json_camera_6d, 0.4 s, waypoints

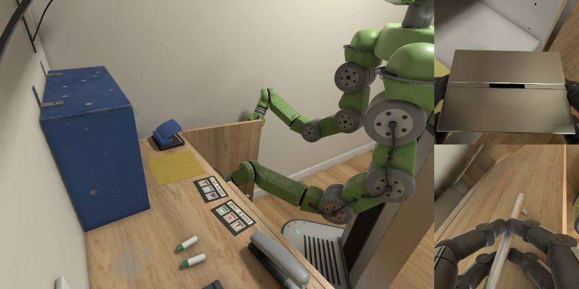R 162 -27 1254, -41 91 4, 91 41 -6, 0, tips 18 -7 146, 18 6 146, -18 7 146, -18 -6 145. L -45 226 1029, -67 49 55, 33 -48 82, 94, tips 18 55 147, 18 -55 147, -18 -55 147, -18 55 147. Camera 1279, 2 -86 -51
{"right": {"position": [0.162, -0.027, 1.254], "rotation": [0.070, -0.015, 0.997, 0.909, 0.413, -0.057], "gripper": 0.000, "thumb": [0.018, -0.007, 0.146], "index": [0.018, 0.006, 0.146], "middle": [-0.018, 0.007, 0.146], "ring": [-0.018, -0.006, 0.145]}, "left": {"position": [-0.045, 0.226, 1.029], "rotation": [-0.666, -0.729, -0.158, 0.326, -0.475, 0.817], "gripper": 0.094, "thumb": [0.018, 0.055, 0.147], "index": [0.018, -0.055, 0.147], "middle": [-0.018, -0.055, 0.147], "ring": [-0.018, 0.055, 0.147]}}

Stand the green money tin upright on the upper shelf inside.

{"right": {"position": [0.162, -0.027, 1.254], "rotation": [0.070, -0.015, 0.997, 0.909, 0.412, -0.057], "gripper": 0.000, "thumb": [0.018, -0.004, 0.144], "index": [0.018, 0.002, 0.145], "middle": [-0.018, 0.003, 0.144], "ring": [-0.018, -0.003, 0.144]}, "left": {"position": [-0.155, 0.248, 1.029], "rotation": [-0.696, -0.673, -0.250, 0.178, -0.499, 0.848], "gripper": 0.079, "thumb": [0.018, 0.025, 0.145], "index": [0.018, -0.010, 0.141], "middle": [-0.018, -0.010, 0.142], "ring": [-0.018, 0.011, 0.142]}}
